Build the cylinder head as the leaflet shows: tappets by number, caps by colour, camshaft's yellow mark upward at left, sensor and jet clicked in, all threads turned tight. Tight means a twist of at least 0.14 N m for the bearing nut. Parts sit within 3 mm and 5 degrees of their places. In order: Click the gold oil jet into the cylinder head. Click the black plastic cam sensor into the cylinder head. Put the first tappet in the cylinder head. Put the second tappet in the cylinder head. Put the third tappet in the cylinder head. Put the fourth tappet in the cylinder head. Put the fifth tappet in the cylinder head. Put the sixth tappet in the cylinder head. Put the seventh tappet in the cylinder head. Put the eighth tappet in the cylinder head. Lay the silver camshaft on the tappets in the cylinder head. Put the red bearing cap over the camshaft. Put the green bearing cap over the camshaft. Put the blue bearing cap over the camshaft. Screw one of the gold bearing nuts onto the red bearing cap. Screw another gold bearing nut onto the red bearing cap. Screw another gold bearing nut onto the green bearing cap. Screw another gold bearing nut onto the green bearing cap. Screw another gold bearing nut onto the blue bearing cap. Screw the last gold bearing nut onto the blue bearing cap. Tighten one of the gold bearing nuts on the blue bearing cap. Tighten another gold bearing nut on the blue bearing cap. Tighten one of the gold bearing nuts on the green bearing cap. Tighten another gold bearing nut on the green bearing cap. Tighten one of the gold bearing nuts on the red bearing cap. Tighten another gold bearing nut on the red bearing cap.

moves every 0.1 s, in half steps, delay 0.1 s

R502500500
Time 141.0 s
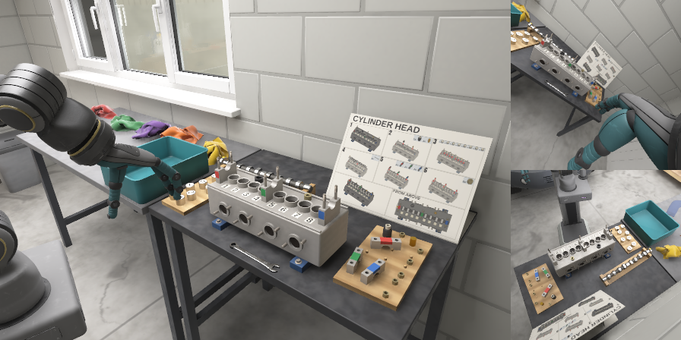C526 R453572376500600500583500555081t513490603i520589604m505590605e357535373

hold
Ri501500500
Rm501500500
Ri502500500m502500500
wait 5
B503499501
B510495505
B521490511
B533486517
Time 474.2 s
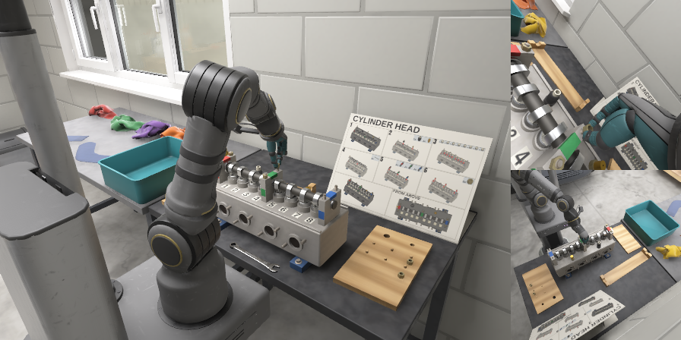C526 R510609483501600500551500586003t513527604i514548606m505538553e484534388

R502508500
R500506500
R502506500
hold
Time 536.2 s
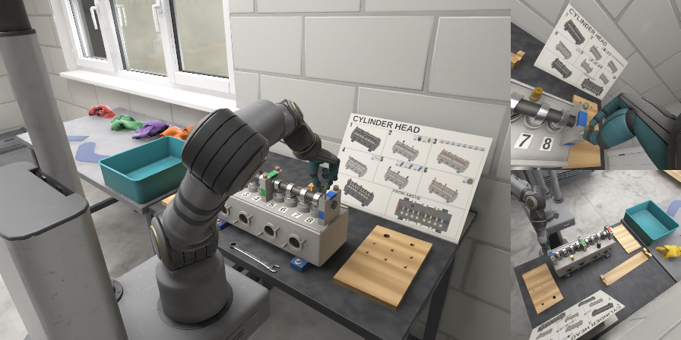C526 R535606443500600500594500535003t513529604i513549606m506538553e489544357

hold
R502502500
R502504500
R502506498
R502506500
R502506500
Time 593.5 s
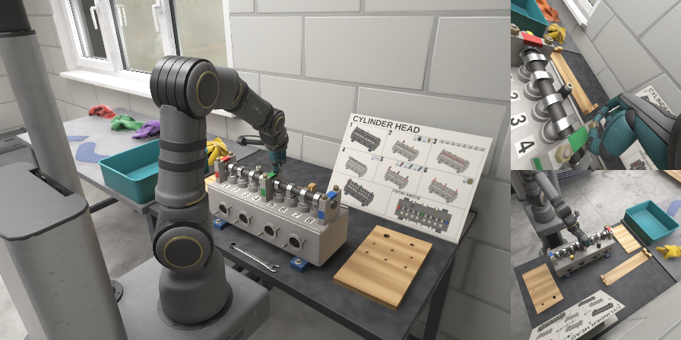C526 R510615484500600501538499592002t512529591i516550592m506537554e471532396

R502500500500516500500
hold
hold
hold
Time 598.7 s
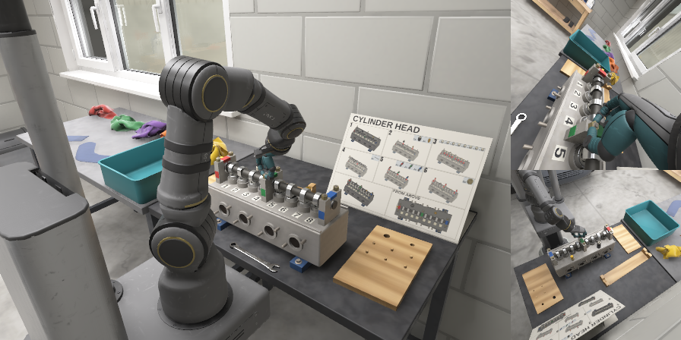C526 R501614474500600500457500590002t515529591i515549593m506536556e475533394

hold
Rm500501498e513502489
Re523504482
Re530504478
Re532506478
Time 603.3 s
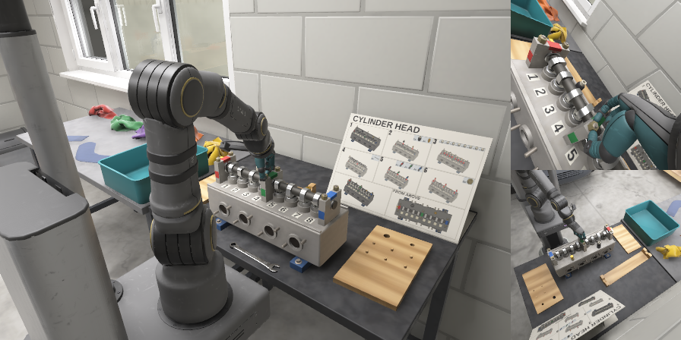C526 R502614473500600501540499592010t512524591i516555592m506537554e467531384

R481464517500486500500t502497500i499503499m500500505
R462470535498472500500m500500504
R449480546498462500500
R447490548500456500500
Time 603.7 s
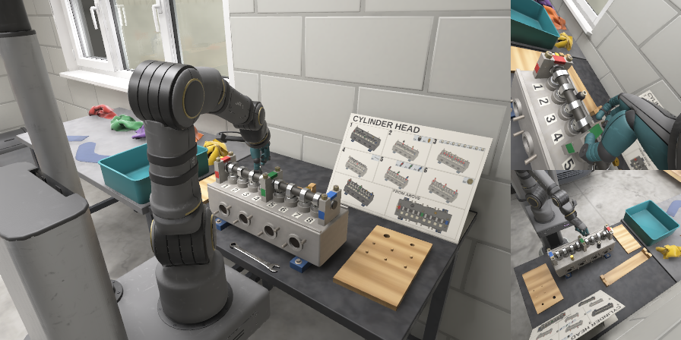C526 R496608478500600500527500596016t514519591i514559591m506536561e468531384

R447496548500454500500m499500501
R447498548500452500500
R447496548500452500500
R447496548500452502500
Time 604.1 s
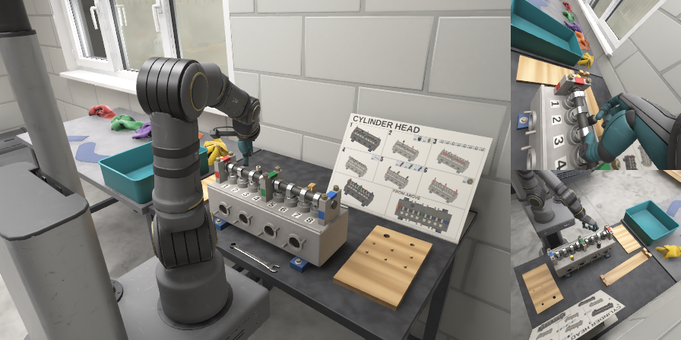C526 R487607486500600499502501600016t514519591i514559591m505536562e468531389

R447496548500454502500
R447498548500454502500
R447496548502452500500
R449498546502452500500
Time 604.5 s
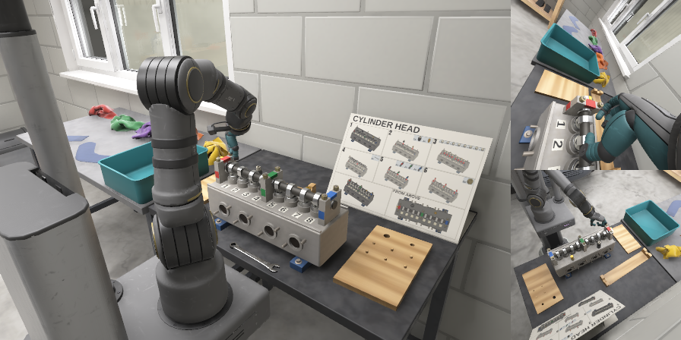C526 R477607495500600499472501596016t514519591i514559591m505536562e465532400

R449500546502454500500
R453506542500460502500
R466514531500472502500
R483520517500486500500
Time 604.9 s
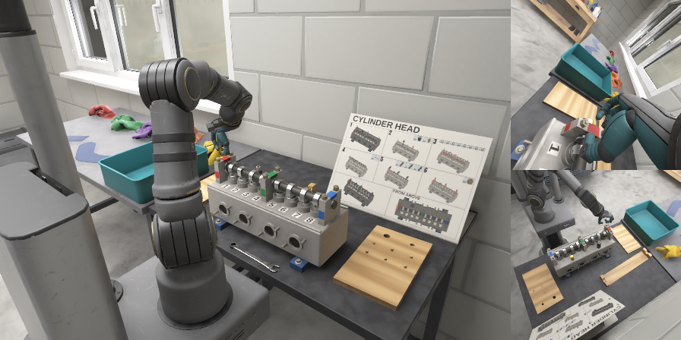C526 R468607503500600500447500585016t514519591i514559591m505536562e462535410

R494518506500494500500
R500512502
R502506500
R502504498
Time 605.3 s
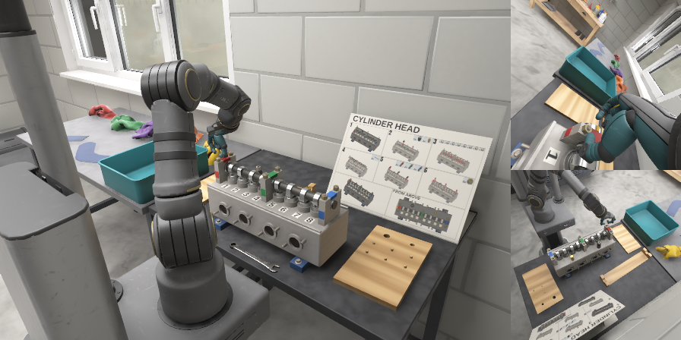C526 R466610504500600499443501582016t514519591i514559591m505536562e461537415

R502502498
hold
hold
R502506500500504500500t500503500i500498500
R502514500500506500500t500505500i500495500
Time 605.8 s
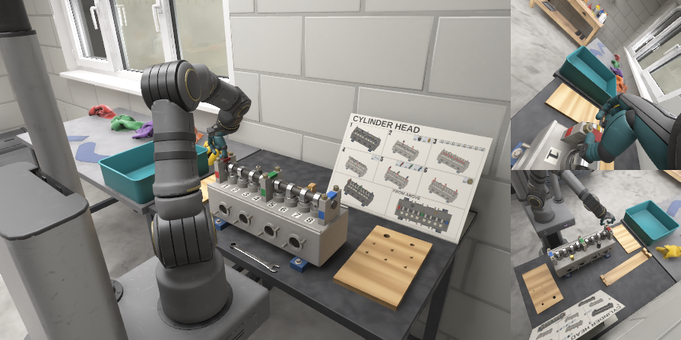C526 R466611504500600499443501582016t514519591i514559591m505536562e461537415

R502520500500508500500
R500518500500508500500i500495500
R502514500i501495500
Rt501502500i501495500
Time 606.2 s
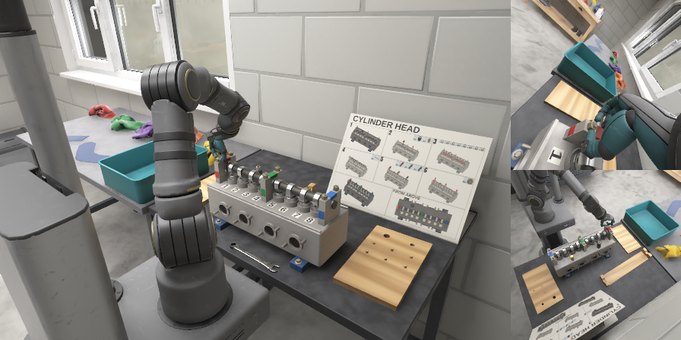C526 R466614504500600499447501585009t514524591i515554592m505536562e461537415

R502504500i501495500
Rt500503500i500495500
R502500498t500503500i500495500
Rt500498500i500495500
Rt501505497i501495497
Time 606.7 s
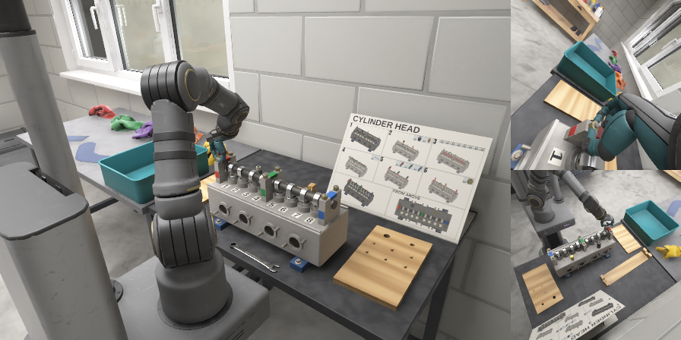C526 R466615505500600500448500585004t514526591i515549592m505536562e461537415

Rt502517490i503485489m500500498
Rt504526482i506478480m501500497
Rt504527480i506476478
Rt504528479i506474477m500500497
hold
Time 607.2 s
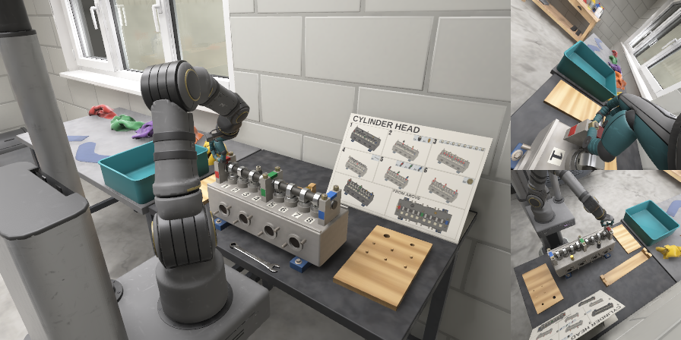C526 R466615505500600499448501585003t515528590i516549592m506536559e461537415

Ri506474475m500500497
Ri507473475
R502502500500510500500
R502502498500522500500m500500498e489496489
R502502498500530500500
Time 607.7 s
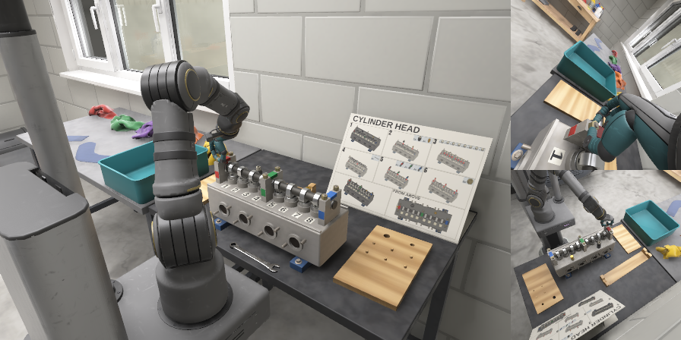C526 R466615504500600500449500586002t515528591i516549592m505536556e461537415

R502502500500532500500
R504502500500532500500m500501498
R504502500500532500500
R504502500500532500500
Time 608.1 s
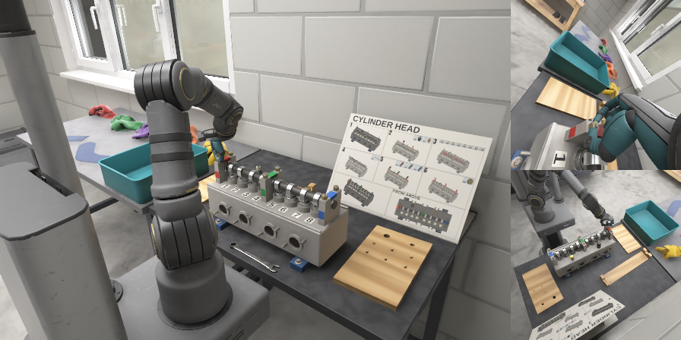C526 R466615504500600500468500595002t514528591i516549592m505537553e459536411

R504502500500532500500
R504502500500534500500
R504502500500532500500
R504502500500526500500
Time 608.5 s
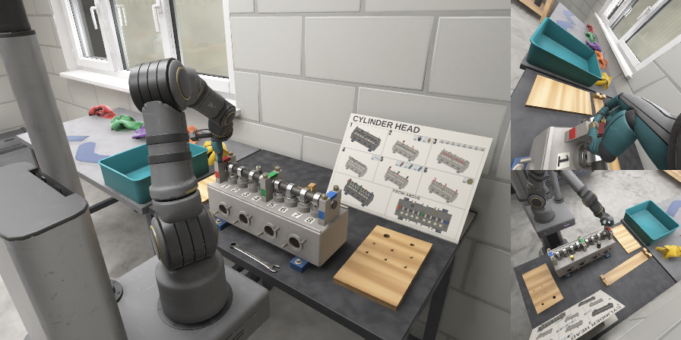C526 R466615504500600500487500599003t513528591i516549592m505537553e457535409

R504502500500518500500
R504502500498514500500
R502500500500498500500
hold
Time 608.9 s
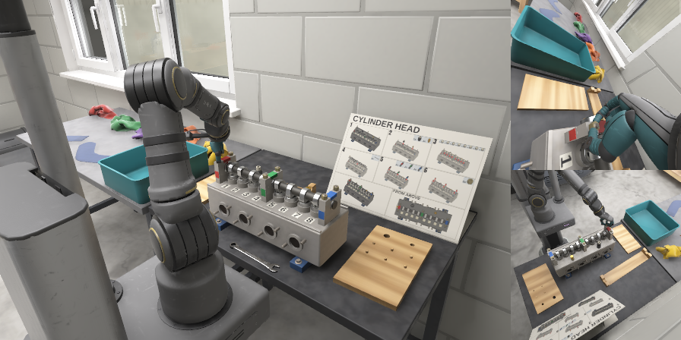C526 R466615504500600500498500600003t513528591i516549592m505537553e456535408

hold
hold
hold
R502500500500510500500
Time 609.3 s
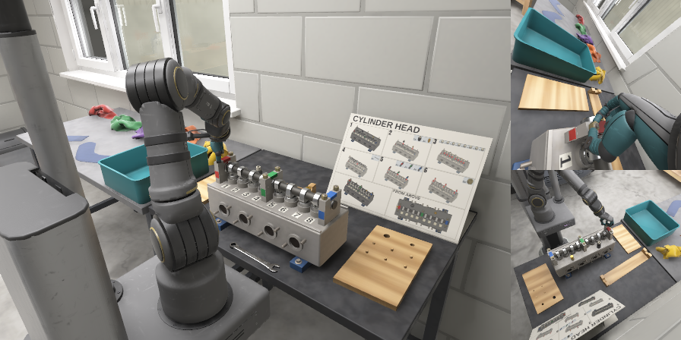C526 R466615504500600501494499600002t513528591i515549592m505537553e457535408

R502500500500520500500
R504500500500528500500
R504500500500528500500
R504500500500520500500
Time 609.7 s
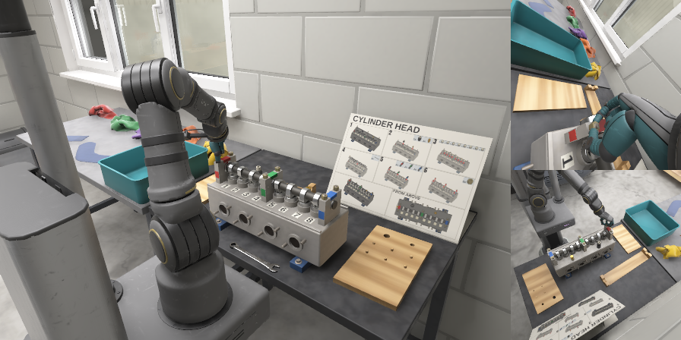C526 R466615504500600501508499600003t512528591i516549593m505537553e455535408

hold
Rt508527477i507473473
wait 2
Rt505516491i503483489
Rt499500500i500499500
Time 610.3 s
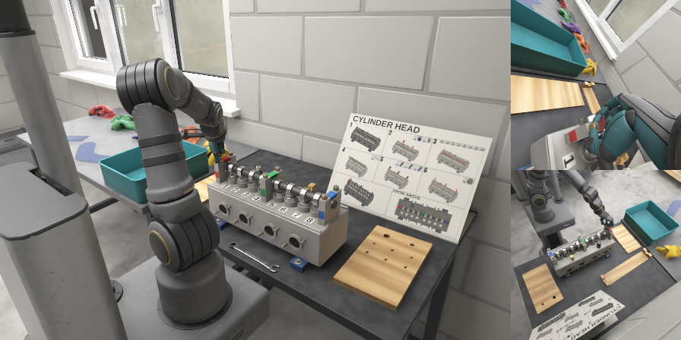C526 R466615504500600501512499599003t511528591i516549593m505537553e454535407

Rt500499500i500501500
Rt500498500i500502500
Rt501498500i500503500
R502496500t500497499i499504500
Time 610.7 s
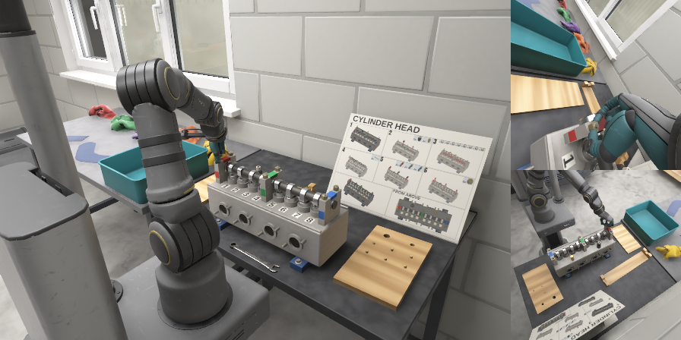C526 R466615504500600501512499599005t511526591i516550592m505537553e454535407

R502484500t501493500i499509500m500499504
R504470504500498500500t501493500i498510499m500500505
R517460517500486500500t502495500i499506499m500500506
R530462532498472500500t502498500m500500505
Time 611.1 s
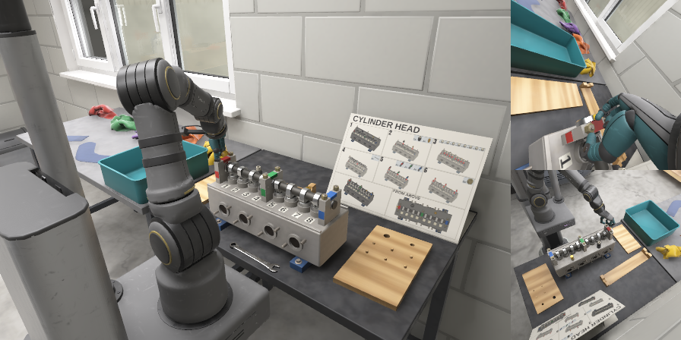C526 R467611505500600501510499600017t512519591i514560592m505537558e455535407

R544476547498462502500i500499500m500500504
R546492551500460502500t501500500m500500503
R537508539500468502500
R522516522500480500500
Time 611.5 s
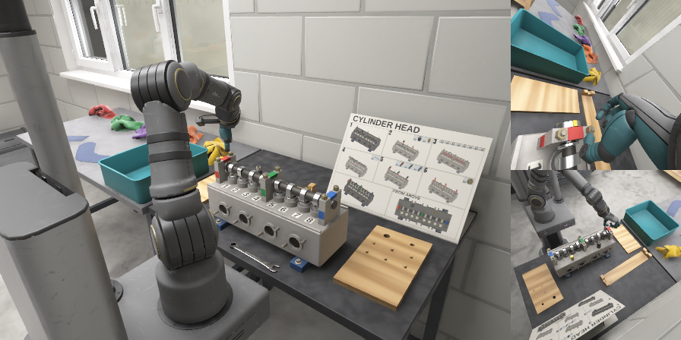C526 R474608513500600500489500599017t514519591i514559592m505537562e457537414

R509516507500490500500
R504512502
R502506500
R502504498
